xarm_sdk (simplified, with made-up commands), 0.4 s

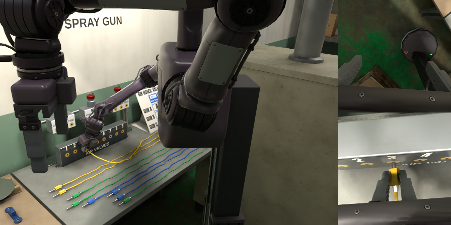R 494 -495 69, 36 -34 -87, -70 -72 0, 16. L 330 391 604, 0 0 -100, 0 -100 0, 110. Base. Camera 170 815 846, -8 -91 -40, -100 7 3
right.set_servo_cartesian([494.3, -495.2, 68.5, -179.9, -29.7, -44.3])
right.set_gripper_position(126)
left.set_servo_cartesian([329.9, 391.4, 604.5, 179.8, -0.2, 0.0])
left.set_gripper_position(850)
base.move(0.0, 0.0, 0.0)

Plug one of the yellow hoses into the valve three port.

right.set_servo_cartesian([511.0, -511.2, 70.4, -180.0, -29.8, -44.8])
right.set_gripper_position(0)
left.set_servo_cartesian([329.8, 392.3, 604.1, 179.9, -0.2, 0.0])
base.move(-0.4, 0.3, 0.0)
